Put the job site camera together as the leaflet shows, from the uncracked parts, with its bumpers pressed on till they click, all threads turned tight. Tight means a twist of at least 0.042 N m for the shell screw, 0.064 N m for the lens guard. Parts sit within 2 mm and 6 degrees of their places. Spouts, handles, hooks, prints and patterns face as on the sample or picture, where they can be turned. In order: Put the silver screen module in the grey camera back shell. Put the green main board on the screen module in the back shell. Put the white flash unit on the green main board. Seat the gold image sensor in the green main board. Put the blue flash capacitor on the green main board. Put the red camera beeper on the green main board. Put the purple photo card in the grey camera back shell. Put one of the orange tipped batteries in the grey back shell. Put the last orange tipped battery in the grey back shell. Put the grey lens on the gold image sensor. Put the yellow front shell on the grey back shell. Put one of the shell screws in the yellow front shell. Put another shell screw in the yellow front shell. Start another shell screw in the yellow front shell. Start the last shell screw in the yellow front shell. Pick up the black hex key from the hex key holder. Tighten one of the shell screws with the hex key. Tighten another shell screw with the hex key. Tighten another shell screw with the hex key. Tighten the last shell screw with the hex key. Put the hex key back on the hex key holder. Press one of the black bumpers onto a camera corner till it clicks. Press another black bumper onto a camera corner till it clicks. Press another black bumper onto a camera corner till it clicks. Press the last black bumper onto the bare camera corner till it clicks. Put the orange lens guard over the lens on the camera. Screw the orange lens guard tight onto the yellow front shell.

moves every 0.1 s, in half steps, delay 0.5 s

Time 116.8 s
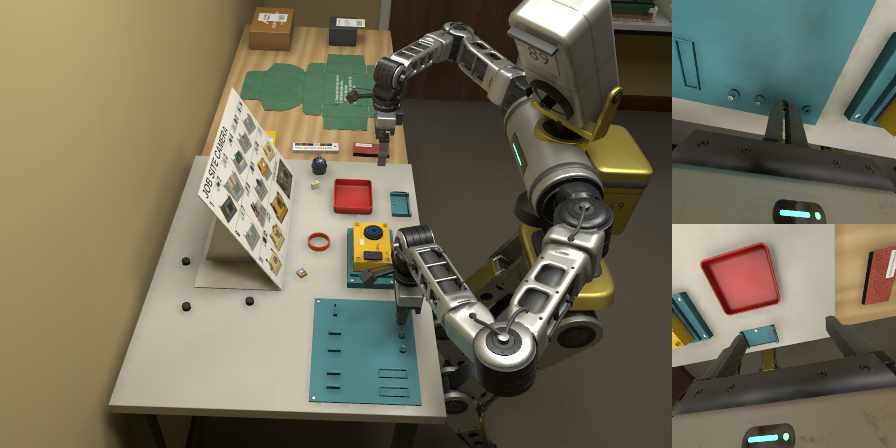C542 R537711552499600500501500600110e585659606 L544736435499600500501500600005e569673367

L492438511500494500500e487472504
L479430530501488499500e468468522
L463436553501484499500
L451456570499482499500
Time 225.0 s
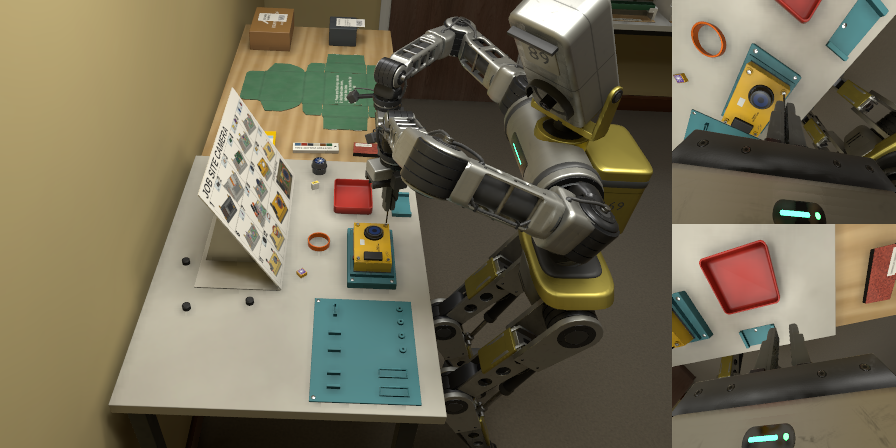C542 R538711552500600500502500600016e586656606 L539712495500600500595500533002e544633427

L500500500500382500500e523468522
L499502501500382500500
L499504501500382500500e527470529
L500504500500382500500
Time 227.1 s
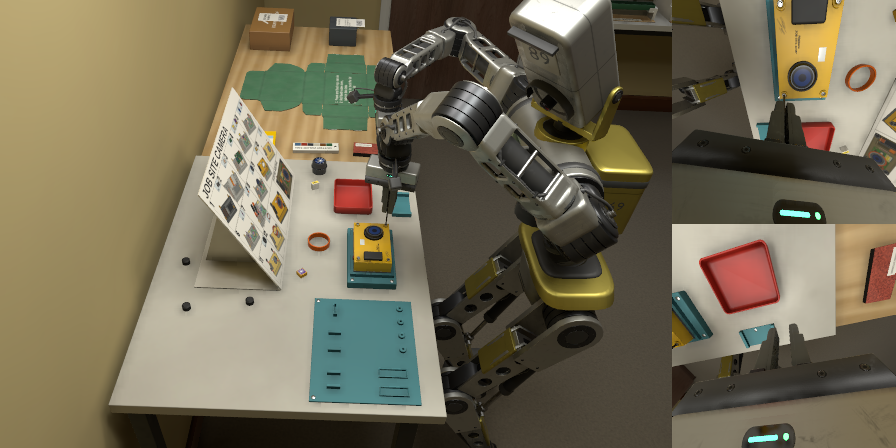C542 R538712552500600500502500600016e586656606 L539714495500600501404500528002e556616439

L500506500500616500500
L501506499500618500500e473534476
L501506499500620500500
L501506499500620500500e478534479
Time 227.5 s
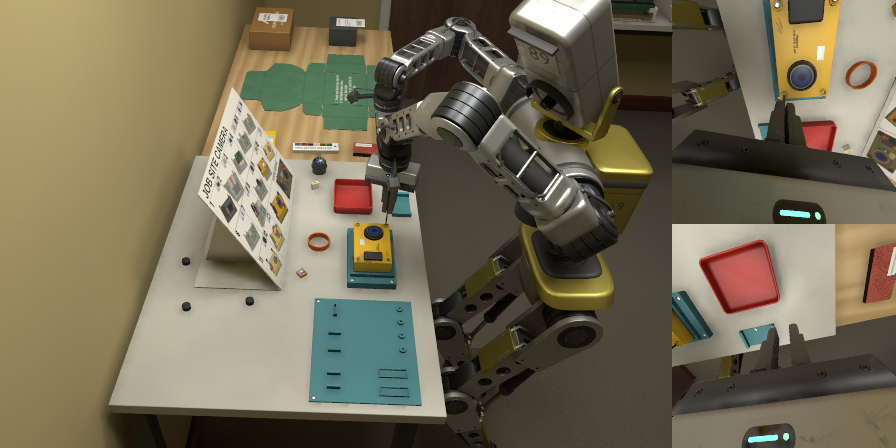C542 R538712552500600500502500600016e586656606 L539714495500600501405500531002e556617439

L500506500500618500500
L500506500500618500500e483532486
L500506500499620499500
L500506500500620500500e486530489
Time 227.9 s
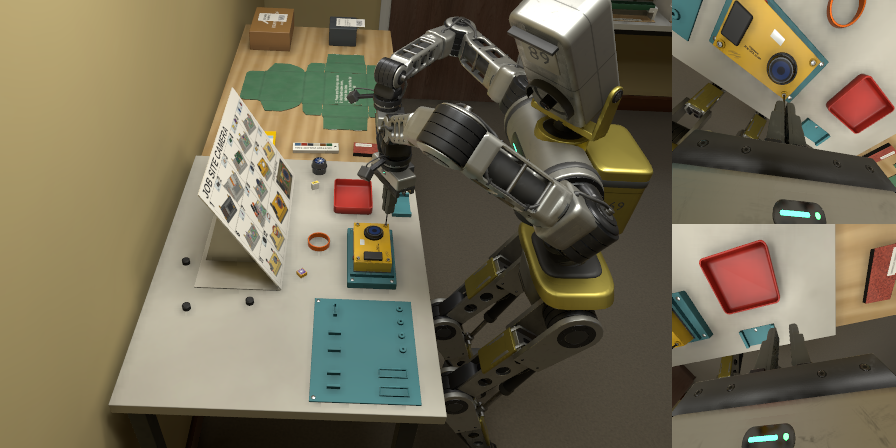C542 R538711552500600500502500600016e586656606 L539714495500600500466500594002e550623434

L501506499501620499500
L501506499500620500500e489528489
L500506500500618500500
L500506500499618499500e490526493
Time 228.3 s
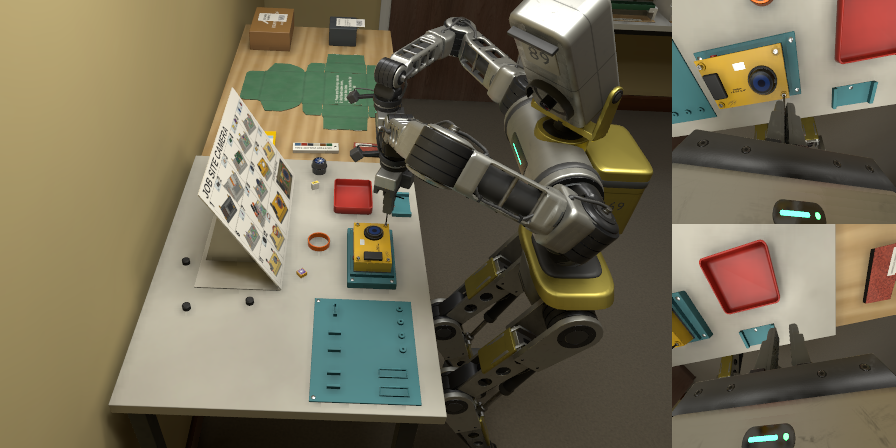C542 R538712552500600500502500600016e586656606 L539714495500600500551500586002e546629429

L500506500499620499500
L501506499500620500500e493522493
L501506499500620500500
L501506499500620500500e494520494
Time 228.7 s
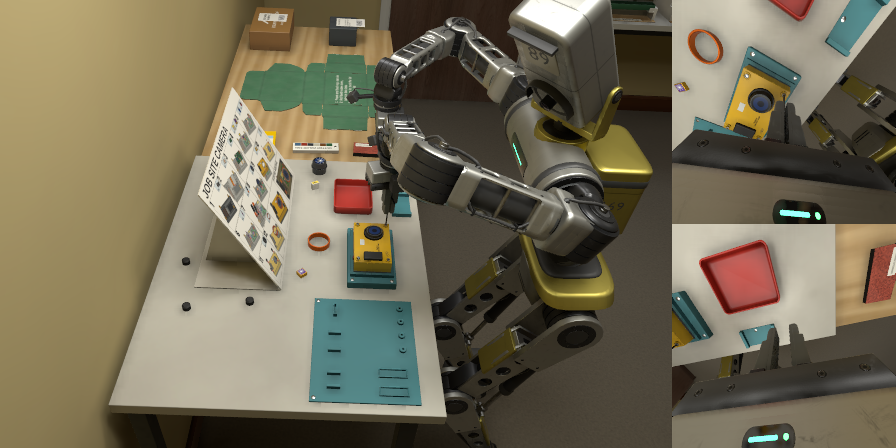C542 R538712552500600500502500600016e586656606 L539714495499600500599501515002e543635427

L500506500499620499500
L500506500499618499500
L501506499500618500500e496518496
L501506499500620500500
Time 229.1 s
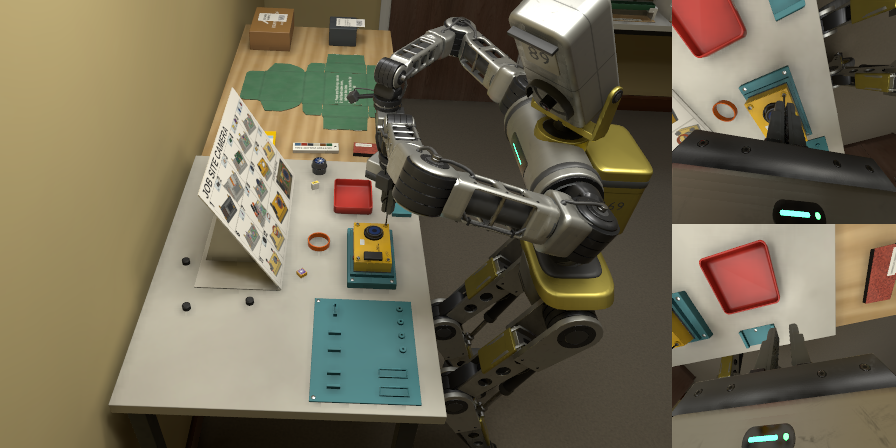C542 R538712552500600500502500600016e586656606 L539714495500600500574500433002e542640425

L501504499500620500500e497514497
L501500499499604499500
L501492499499520499500
L501486499500432500500e504482501
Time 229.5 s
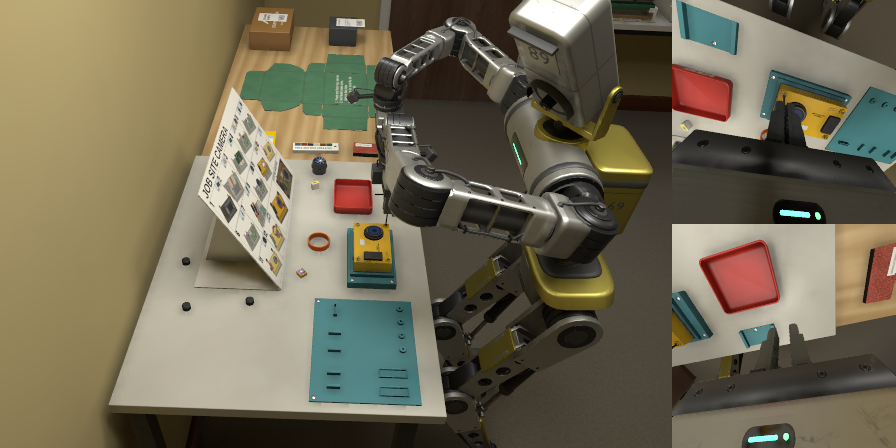C542 R538712552500600500502500600016e586656606 L539714495500600500495500400002e540645424

L501488499500390500500e506474503
L499496499500382500500e504480504
L499500501500382500500
L500500500500382500500e506480506
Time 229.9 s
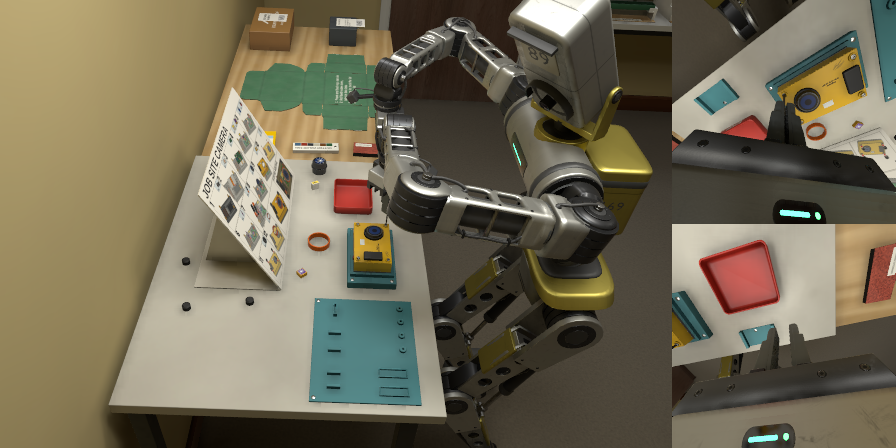C542 R538712552500600500502500600016e586656606 L539714495500600500428500430002e540648423

L500500500500382500500
L501500499500380500500e507478504
L500500500501380499500
L501498501501382499500e507478507
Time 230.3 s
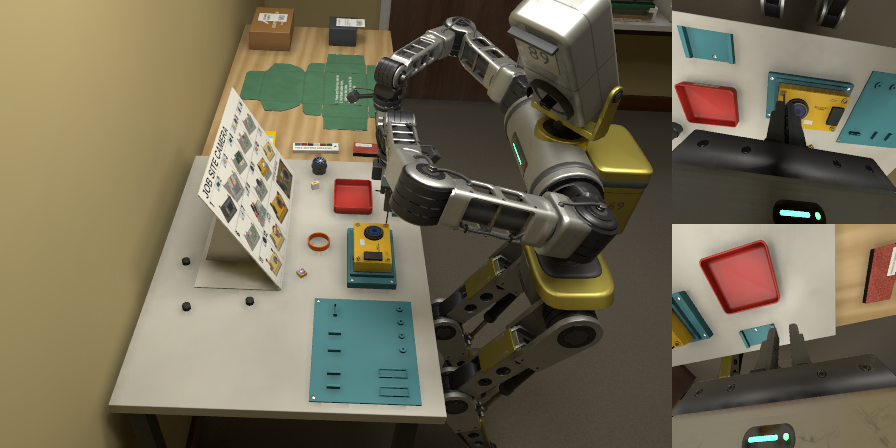C542 R538711552500600500502500600016e586656606 L539712495500600500500500400002e541644424

L500500500499382499500
L500500500499382499500e511472511
L501500501500380500500
L500498500500380500500e513470510
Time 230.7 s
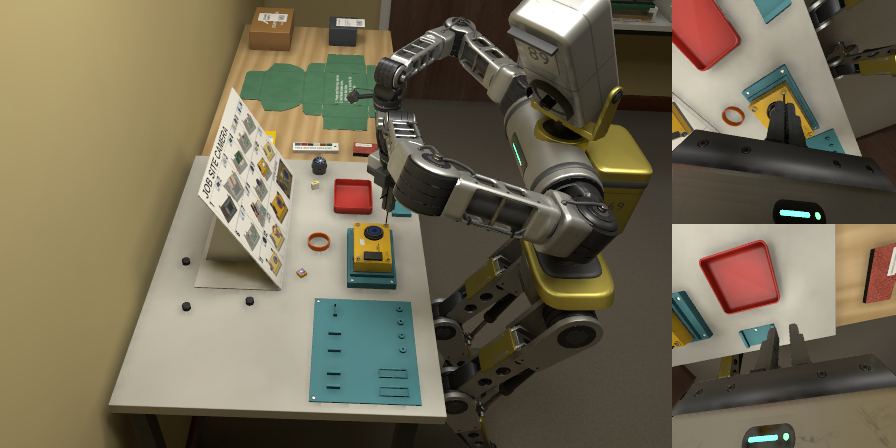C542 R538712552500600500502500600016e586656606 L539712495499600500578500438002e542639425

L500500500500382500500
L500500500500382500500e514470514
L501500501500382500500
L500500500500382500500e519468515
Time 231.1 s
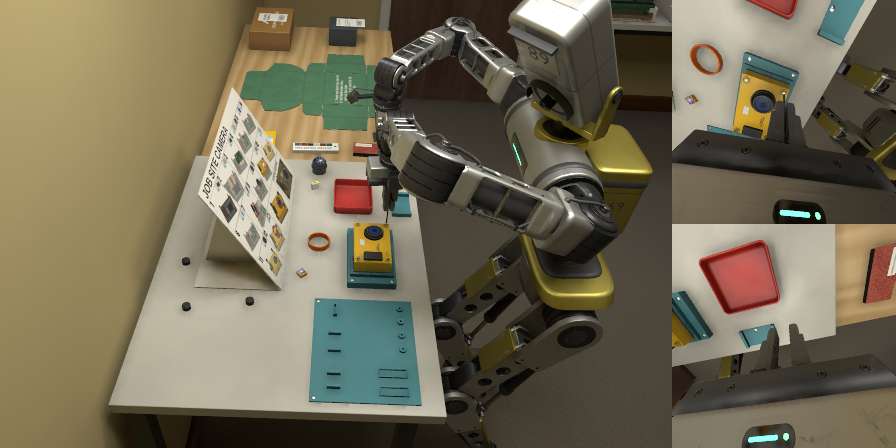C542 R538712552500600500502500600016e586656606 L539712495500600500599500510002e544634426

L500500500500382500500
L500500500500380500500e524468521
L500502500500380500500
L499504501500382500500e524470527
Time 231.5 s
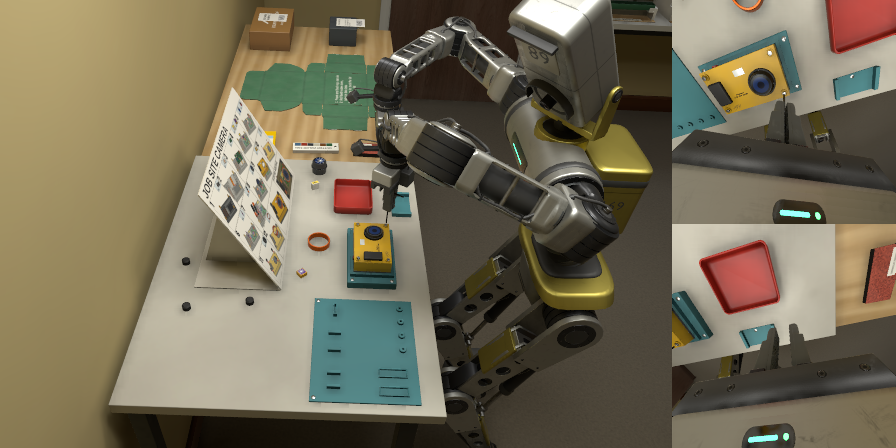C542 R538712552500600500502500600016e586656606 L539712495500600500544500590002e547628429

L499504501500382500500
L500502500500390500500e529472528
L500502500500432500500
L500500500500476500500
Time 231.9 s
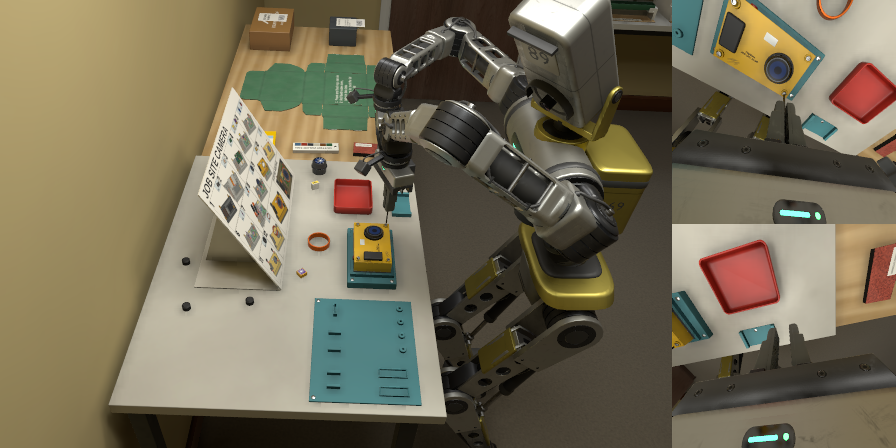C542 R538712552500600500502500600016e586656606 L539712495500600500457500590002e551621433

hold
L500500500
hold
hold
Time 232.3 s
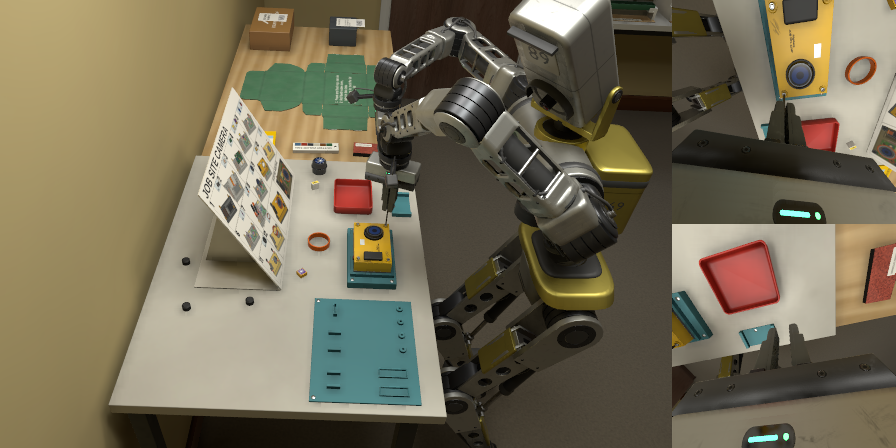C542 R538712552500600500502500600016e586656606 L539713495500600500405500530002e557615439

L500502500501500499500
L500508500
L500512500
L500510500500506500500
L500506500500512500500
hold
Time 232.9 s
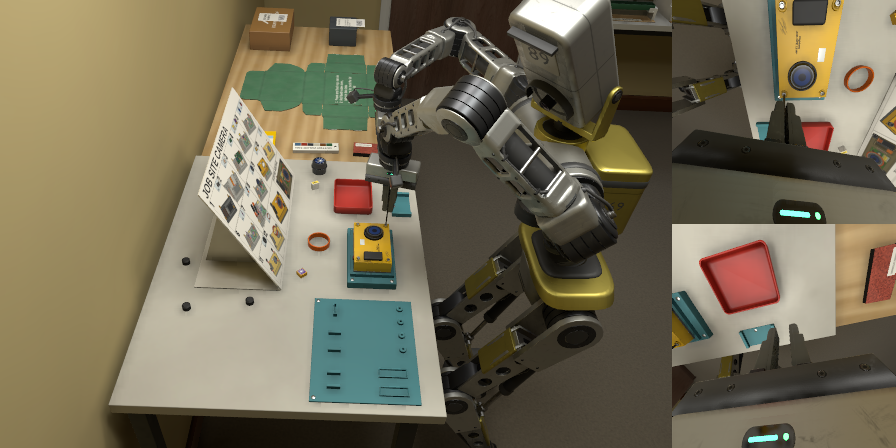C542 R538712552500600500502500600016e586656606 L539713495500600500404500526002e558615440

hold
L500506500500550500500
L501506499500600503500e476524479
L501506499501618501500
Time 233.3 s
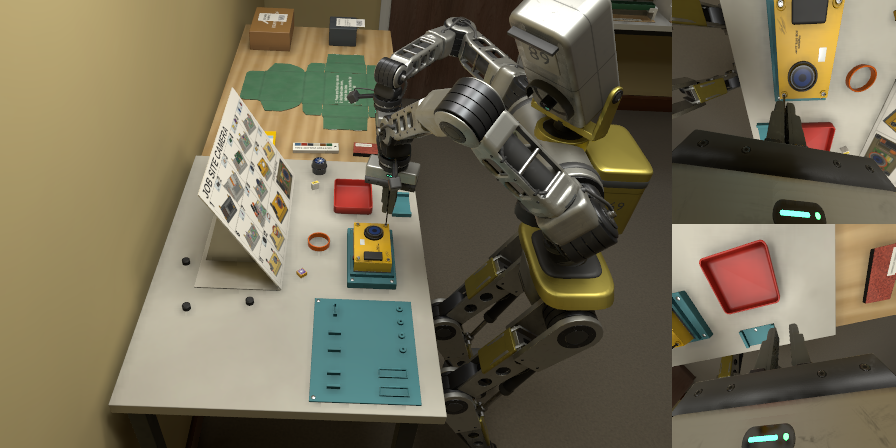C542 R538711552500600500502500600016e586656606 L539714495501600500404501529002e557615440

L501506499500618500500e474532475
L500506500499618499500
L500506500500620500500e476536479
L501506499501620499500
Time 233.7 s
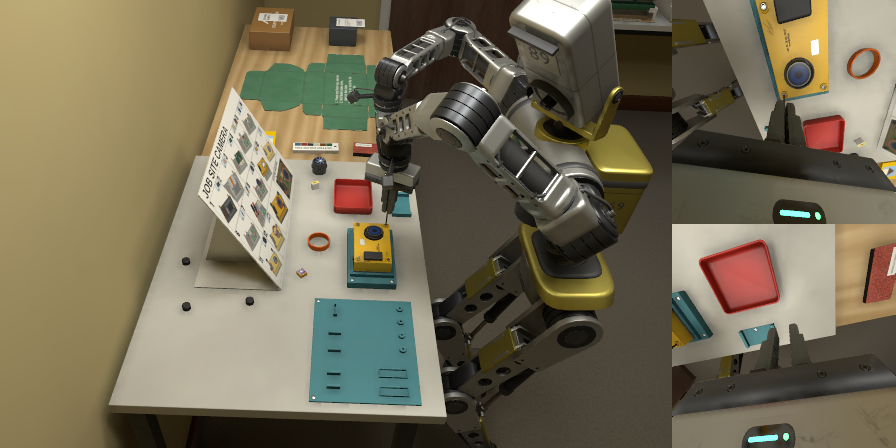C542 R538712552500600500502500600016e586656606 L539714495500600500410500544002e555617439

L501506499500620500500e481532482
L500506500500620500500
L500506500500620500500e484532487
L500506500499618499500
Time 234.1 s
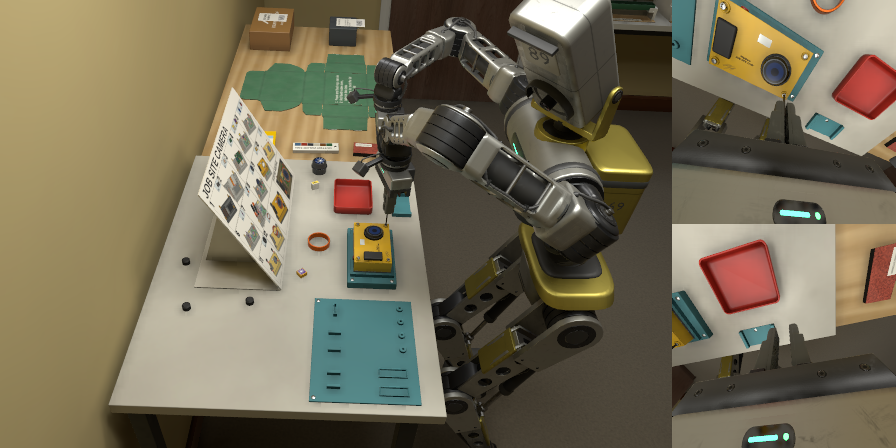C542 R538712552500600500502500600016e586656606 L539714495500600500487500599002e550623433

L500506500500618500500e487528490
L501506499500620500500
L501506499500620500500e490526490
L500506500499620499500
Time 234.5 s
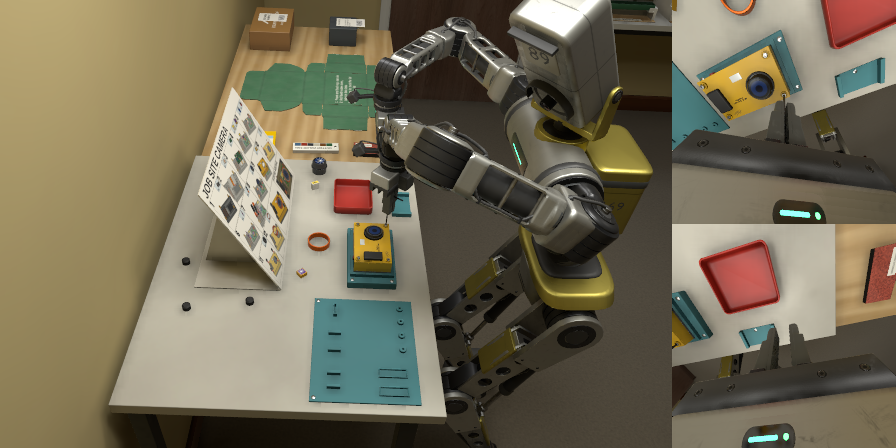C542 R538712552500600500502500600016e586656606 L539714495500600500569500572002e546630429

L500506500499620499500e491524492
L500506500500620500500
L501506499500620500500e493522493
L501506499500620500500
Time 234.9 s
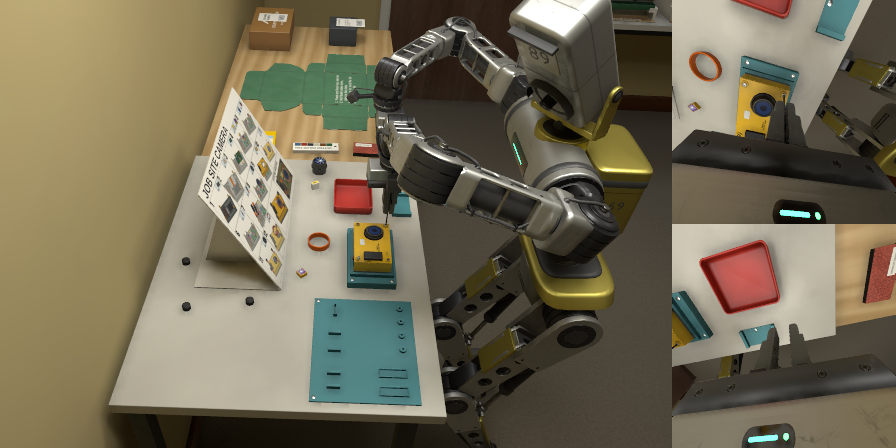C542 R538711552500600500502500600016e586656606 L539714495499600500600501492002e543636427

L501506499499620499500e494522494
L500506500499620499500
L500506500499616499500e496518496
L501506499500594500500
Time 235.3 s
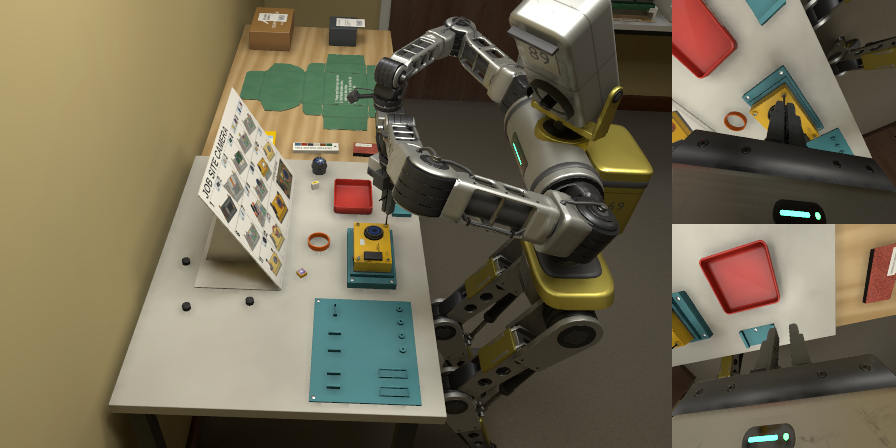C542 R538711552500600500502500600016e586656606 L539714495499600500557500418002e542641425

L500506497500574500500
L500506497500564500500
L501506499500558500500e499508499
L501506499500538500500
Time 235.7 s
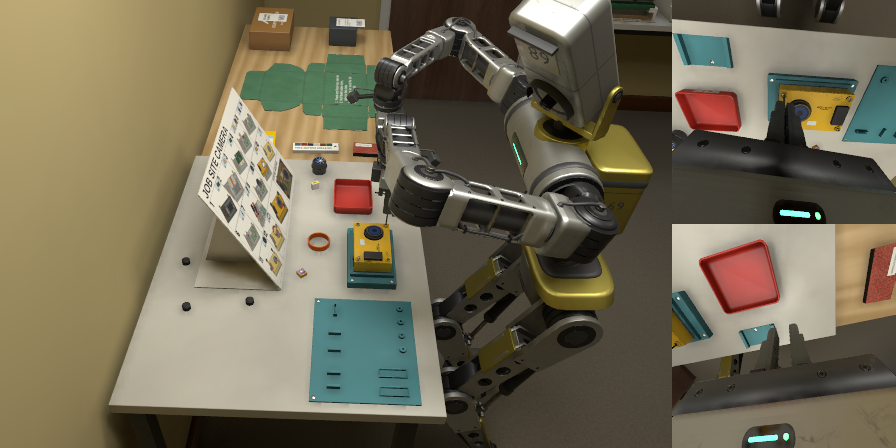C542 R538712552500600500502500600016e586656606 L539714495500600500472500404002e540645424

hold
hold
L500504497500488500500
L500500497500476500500
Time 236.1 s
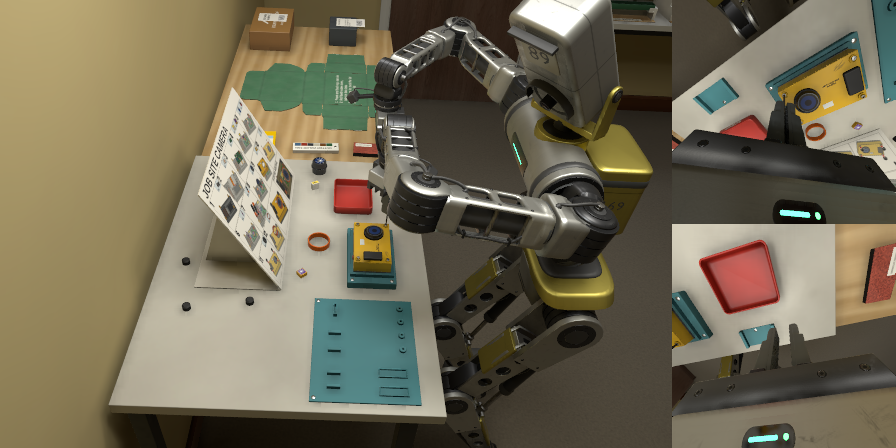C542 R538712552500600500502500600016e586656606 L539714495500600501427500432002e540648424

L500492497499482499500
L500482497497488500500
L497476492499462501500e506476494
L491478486500428500500e507474487
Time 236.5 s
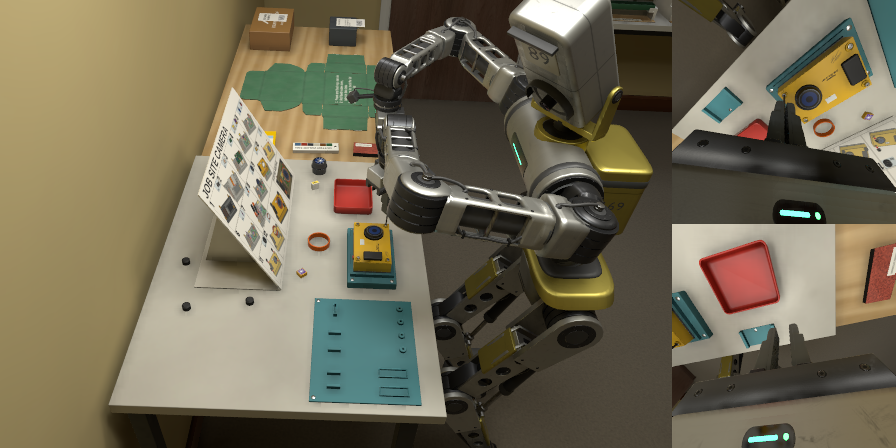C542 R538712552500600500502500600016e586656606 L539714495500600501420500440002e540648423

L488484480500406500500e508474480
L486490478500394500500e507480482
L487492479500390500500e507482484
L487494479500390500500e508480486
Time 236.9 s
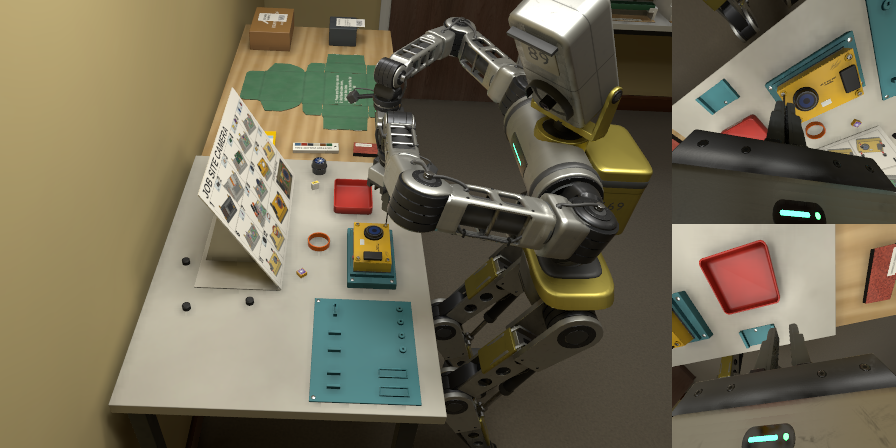C542 R538712552500600500502500600016e586656606 L539711495500600500431500427002e540647423

L488496480500390500500e510478487
L488496480500390500500e510480487
L488496480501390499500e510480487
L488498480501390499500e510480490
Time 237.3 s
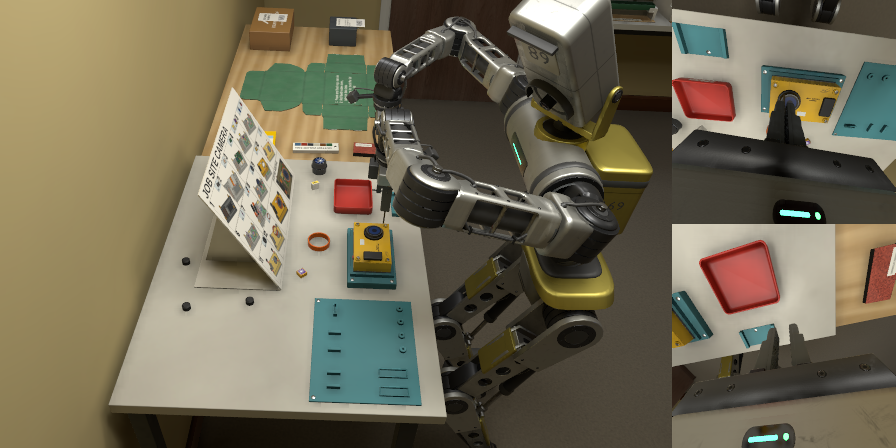C542 R538711552500600500502500600016e586656606 L537708491500600500486500401002e542641420

L490498482499390499500e510480493
L490498482499390499500e510478493
L488498483500388500500e511476491
L488498480500388500500e513478493
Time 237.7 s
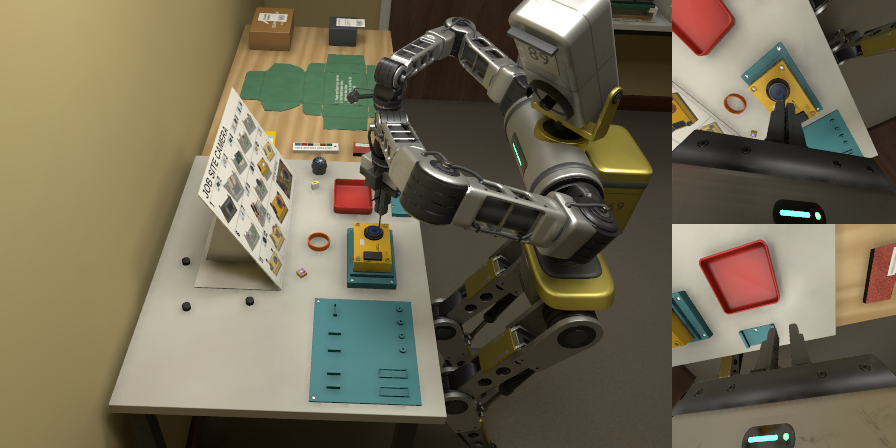C542 R538712552500600500502500600016e586656606 L534707487499600500564500423002e544637417

L490498482500390500500e514478494
L490498482500390500500e513476496
L490500482500390500500e513476498
L488500480500390500500e514476500
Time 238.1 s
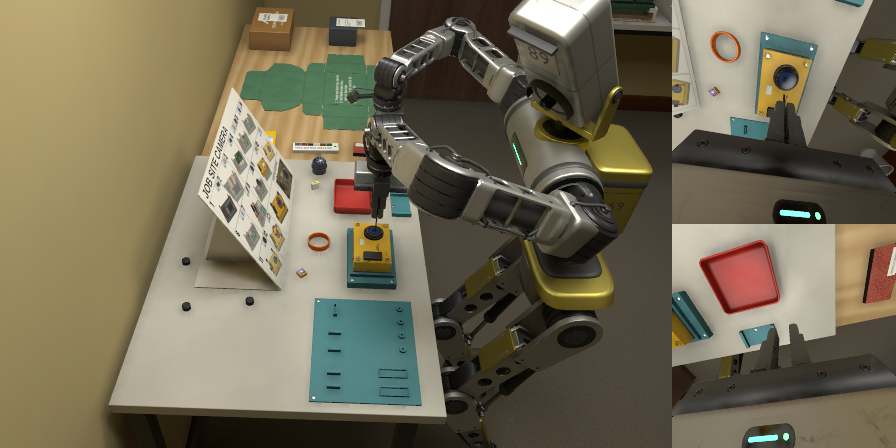C542 R538711552500600500502500600016e586656606 L531707482500600500600500506002e546632414

L488500480500390500500e516476501
L488500480500390500500e517474503
L488502480500390500500e516476504
L487502479500390500500e508490494
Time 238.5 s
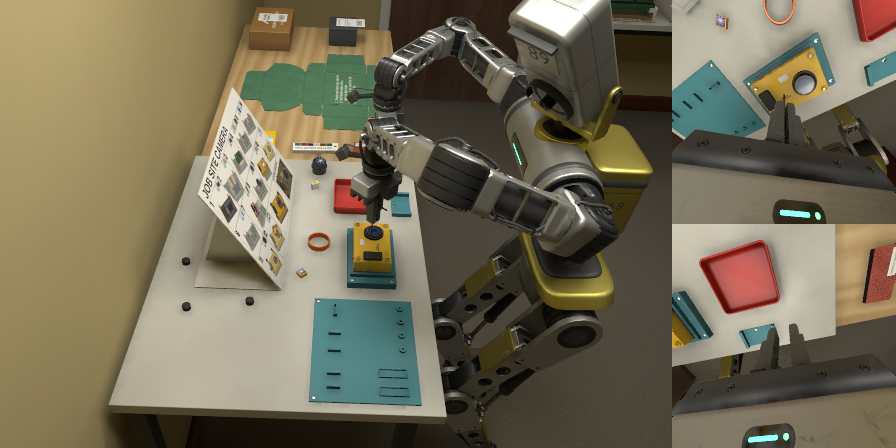C542 R538711552500600500502500600016e586656606 L529706478500600500562500578002e549627413

L487504479501390499500e503498489
L487506479501392499500e498508482
L487512479500404500500e493518479
L488518480500424500500e494516486
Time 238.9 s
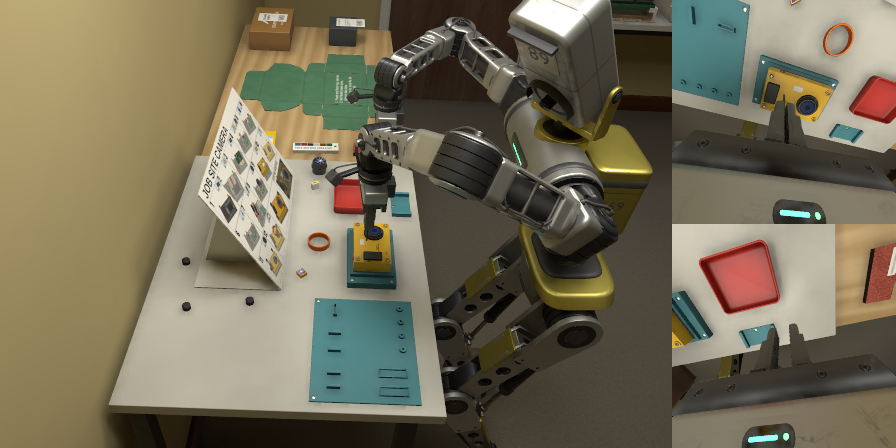C542 R538712552500600500502500600016e586656606 L526707473500600500484500599002e552622413

L494514489500456500500
hold
hold
hold
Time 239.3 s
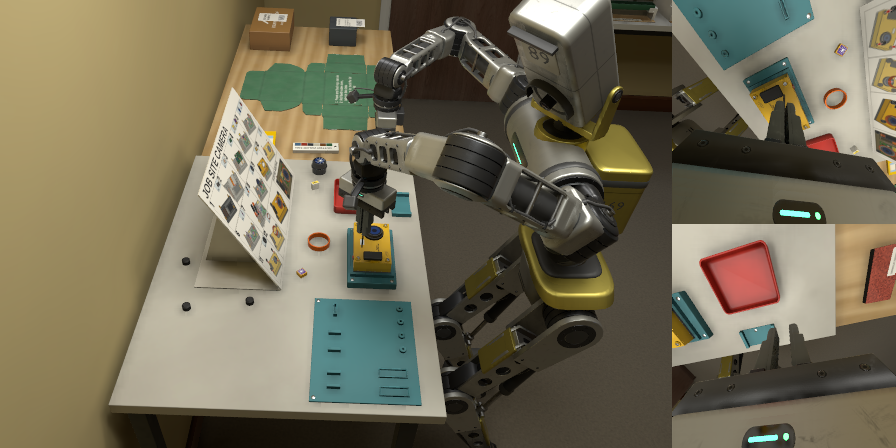C542 R538711552500600500502500600016e586656606 L524707469500600501423500564002e553621411

L500504500501502501500
L499510501503502503500
L500512500
L500510500
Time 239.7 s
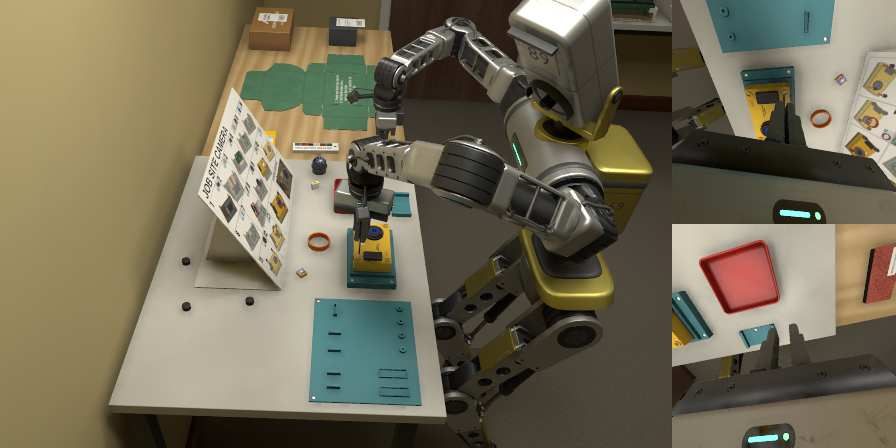C542 R538712552500600500502500600016e586656606 L522710467500600500405500532002e552623409

L500512500
L500514500500502500500
L500510500500506500500
L500506500500510500500
L500506500500508500500
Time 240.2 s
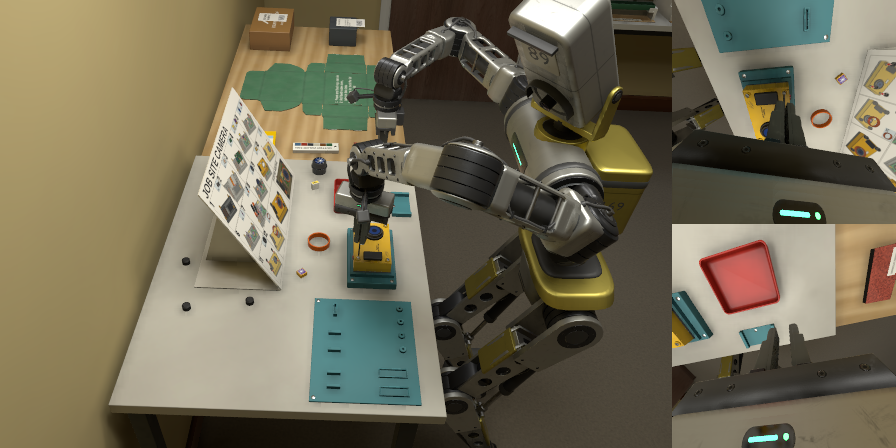C542 R538712552500600500502500600016e586656606 L522712467499600502405498533002e552623409

hold
hold
L500506500499548499500
L499506501496594499500e486526492
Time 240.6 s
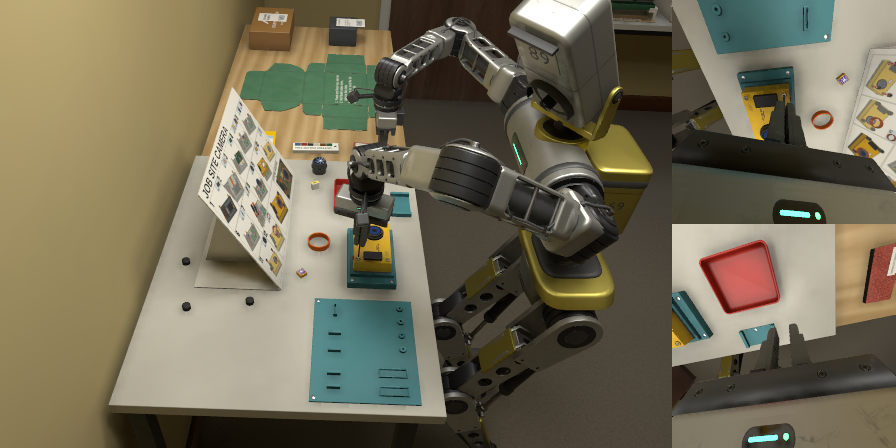C542 R538711552500600500502500600016e586656606 L522713467499600502406498534002e551624409

L499506501497612497500
L500506500499614499500e490528487
L500506500500614500500
L500506500500614500500e493524485
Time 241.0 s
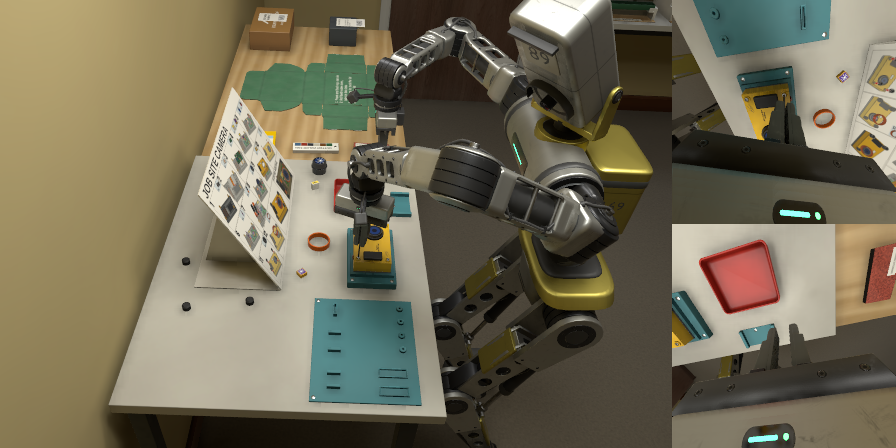C542 R538712552500600500502500600016e586656606 L522713467498600502407498538002e551624409

L499506499501614499500
L499506499501614499500e493524487
L500506500500614500500
L500506500500614500500e496520490
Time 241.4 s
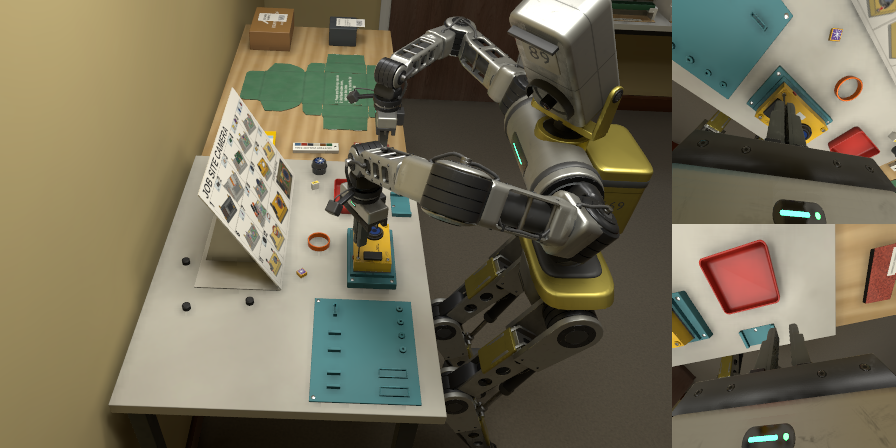C542 R538712552500600500502500600016e586656606 L522713467500600499459500591002e549630407

L500506500501614499500
L500506500501614499500e496520493
L500506500500614500500
L500506500500614500500
